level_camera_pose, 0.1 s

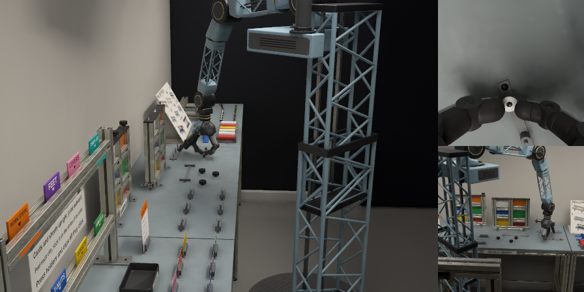R -71 825 2648, -2 100 1, -90 -2 44, 10, tips 0 -19 158, 30 125 157, 0 14 161, -30 121 160. Base. Camera 1621, 0 28 96, 100 -1 0
R482706912498600501410498544010t500500500i500500500m500500500r500500500 B500500500

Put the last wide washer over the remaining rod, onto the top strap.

R482706912498600501410498544000t500501499i500493506m500495497r500497502
